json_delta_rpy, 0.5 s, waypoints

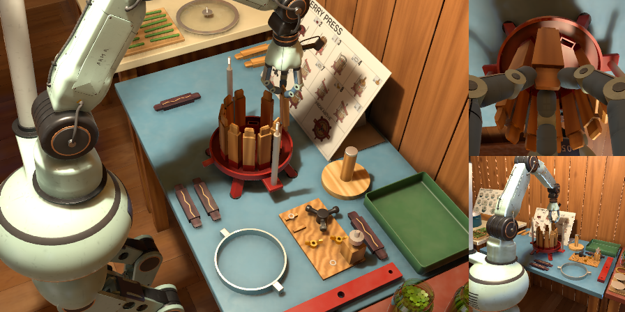R 493 -3 241, 0 0 -100, -59 -81 0, 15, tips 0 -19 146, 15 10 145, -9 5 142. Base. Camera -53 -915 1136, 28 62 -73, 91 -42 -1

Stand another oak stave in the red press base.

{"arm": {"position": {"x": -36.7, "y": -19.2, "z": -5.1}, "rotation": {"roll": 0.0, "pitch": -0.1, "yaw": -24.4}, "grip": 0.00, "thumb": {"thumb_x": 0.0, "thumb_y": 7.1, "thumb_z": -3.0}, "index": {"index_x": -6.0, "index_y": -10.1, "index_z": -4.0}, "middle": {"middle_x": -0.5, "middle_y": 0.8, "middle_z": -0.6}}, "base": {"forward": -0.1, "left": 0.0, "turn_left": 0.0}}
